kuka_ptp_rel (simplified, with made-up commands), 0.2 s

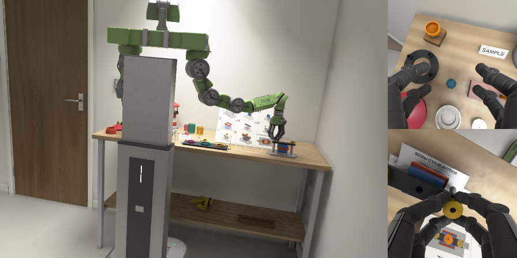R joints 61 28 36 41 49 -132 -130, 352 -680 102, 0 0 -100, -47 88 0, 4, tips 19 -9 145, 18 11 146, -18 8 145, -18 -7 145. L joints 15 -27 77 64 29 -98 118, 568 329 149, 52 15 -84, 24 -97 -3, 64, tips 18 40 147, 18 -40 146, -18 -40 146, -18 40 147. Torso joints 812. Base. Camera -1554 -535 544, 96 19 -22, 21 -97 8

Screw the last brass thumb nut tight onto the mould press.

R: PTP_REL {A1 -0.03, A2 -0.75, A3 3.30, A4 -3.60, A5 -1.23, A6 1.71, A7 20.56}
R: GRIP(0.0)
R: SET_thumb({thumb_x -0.1, thumb_y 6.1, thumb_z -3.0})
R: SET_index({index_x 0.0, index_y -7.4, index_z -3.3})
R: SET_middle({middle_x 0.0, middle_y -7.9, middle_z -4.0})
R: SET_ring({ring_x 0.0, ring_y 7.4, ring_z -4.2})
L: GRIP(64.6)
